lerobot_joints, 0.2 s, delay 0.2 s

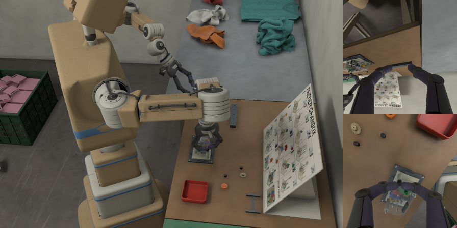R joints 98 28 -116 111 -66 -3 -1, 348 -220 58, 0 0 -100, -99 15 0, 5, tips 0 -12 130, 0 10 131. L joints 72 43 -87 123 -48 -36 15, 409 112 108, 46 -46 -76, 71 71 0, 35, tips 0 26 146, 0 -25 147. Torso joints 496. Base. Camera -66 -1200 1196, 21 72 -66, 94 -33 -7
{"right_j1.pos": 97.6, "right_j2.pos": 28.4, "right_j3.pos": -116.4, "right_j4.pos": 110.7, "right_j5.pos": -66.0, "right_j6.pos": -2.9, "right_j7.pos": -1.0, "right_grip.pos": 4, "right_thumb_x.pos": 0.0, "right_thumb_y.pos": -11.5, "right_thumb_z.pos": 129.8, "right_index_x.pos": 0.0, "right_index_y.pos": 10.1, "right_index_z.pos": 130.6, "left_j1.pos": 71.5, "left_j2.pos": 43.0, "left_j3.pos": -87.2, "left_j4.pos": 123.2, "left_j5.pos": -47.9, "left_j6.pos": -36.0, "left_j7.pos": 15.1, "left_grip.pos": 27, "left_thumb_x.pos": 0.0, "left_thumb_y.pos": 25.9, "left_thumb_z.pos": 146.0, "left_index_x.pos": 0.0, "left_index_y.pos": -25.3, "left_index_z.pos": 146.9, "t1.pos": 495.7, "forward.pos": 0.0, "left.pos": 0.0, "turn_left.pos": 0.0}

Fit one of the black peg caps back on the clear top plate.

{"right_j1.pos": 97.6, "right_j2.pos": 28.4, "right_j3.pos": -116.4, "right_j4.pos": 110.7, "right_j5.pos": -66.0, "right_j6.pos": -2.9, "right_j7.pos": -1.0, "right_grip.pos": 9, "right_thumb_x.pos": 0.0, "right_thumb_y.pos": -15.7, "right_thumb_z.pos": 129.7, "right_index_x.pos": 0.0, "right_index_y.pos": 14.1, "right_index_z.pos": 130.9, "left_j1.pos": 71.5, "left_j2.pos": 43.0, "left_j3.pos": -87.2, "left_j4.pos": 123.2, "left_j5.pos": -47.9, "left_j6.pos": -36.0, "left_j7.pos": 15.1, "left_grip.pos": 27, "left_thumb_x.pos": 0.0, "left_thumb_y.pos": 26.0, "left_thumb_z.pos": 145.9, "left_index_x.pos": 0.0, "left_index_y.pos": -25.4, "left_index_z.pos": 146.8, "t1.pos": 495.7, "forward.pos": 0.2, "left.pos": 0.0, "turn_left.pos": 0.0}
